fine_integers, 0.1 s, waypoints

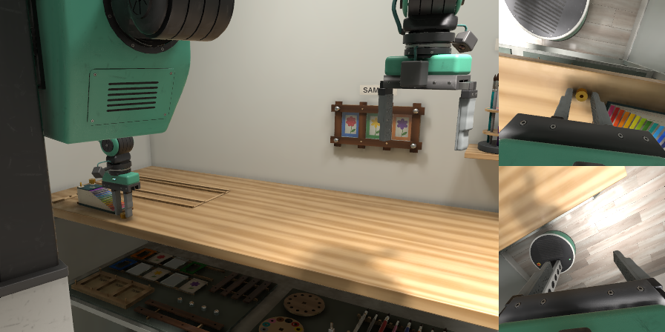R 362 -449 321, 0 0 -100, 0 -100 0, 110. L 252 393 20, 1 0 -100, -30 96 0, 33. Base. Camera -257 -757 424, 64 73 -22, 75 -66 -1
36188,-44910,32118,-31403,-7,29,11000,25206,39305,1989,-4697,30962,23,3284,0,0,0

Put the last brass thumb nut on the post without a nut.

36291,-44887,32082,-31402,-7,17,11000,25171,39275,1092,-4590,30997,53,3284,-3,17,7
